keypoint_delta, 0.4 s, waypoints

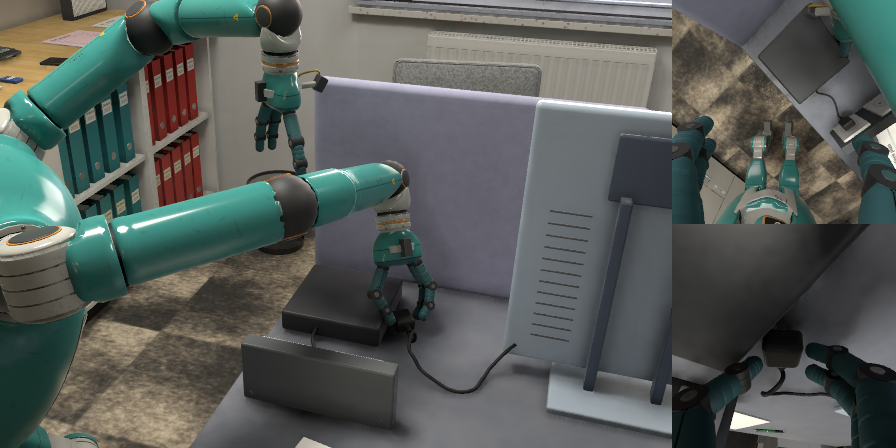R 127 721 1069, 14 89 -44, 92 5 38, 40, tips 0 -29 146, 12 28 147, -12 28 147. L -85 456 1139, 0 100 0, 46 0 -89, 126, tips 0 75 145, 12 -74 147, -12 -74 147. Camera 768, 0 45 89, 100 -1 0

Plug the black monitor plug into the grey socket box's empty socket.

R499503501497499498505499502t500499500i500501500m500501500 L500500500
